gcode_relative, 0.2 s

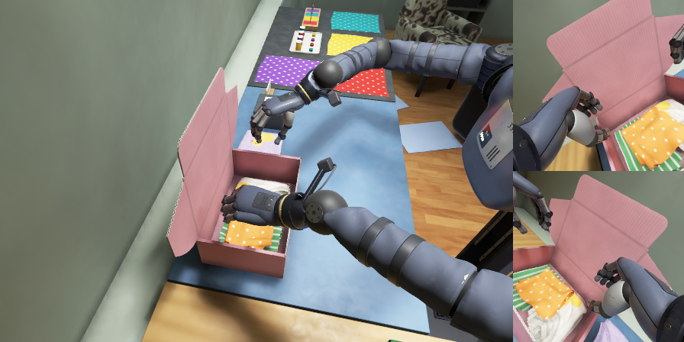R 647 8 1015, 24 29 -93, 87 35 33, 38, tips 15 20 125, 21 74 125, 4 74 125, -12 74 122, -28 76 109. L 653 252 1017, 29 -25 -92, -93 13 -33, 38, tips 15 -21 125, 21 -74 126, 4 -74 126, -13 -73 122, -28 -76 110. Base. Camera 551 648 1588, 14 -66 -73, -98 -19 -1

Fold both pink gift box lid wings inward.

T1 G91 G1 X-1.2 Y-11.4 Z3.0 A4.6 B2.8 C-2.1 S81.6
T1 M100 (thumb) -0.1 -17.0 0.2
T1 M100 (index) 0.0 16.2 0.2
T1 M100 (middle) 0.0 13.5 1.1
T1 M100 (ring) 0.0 18.3 0.2
T1 M100 (little) -0.1 13.1 -2.7
T2 G91 G1 X0.1 Y-0.9 Z5.6 A-4.5 B1.2 C1.0 S82.6
T2 M100 (thumb) 0.0 16.5 0.2
T2 M100 (index) 0.0 -16.2 0.2
T2 M100 (middle) 0.0 -15.9 0.1
T2 M100 (ring) -0.8 -16.1 1.1
T2 M100 (little) -0.1 -12.6 -2.7
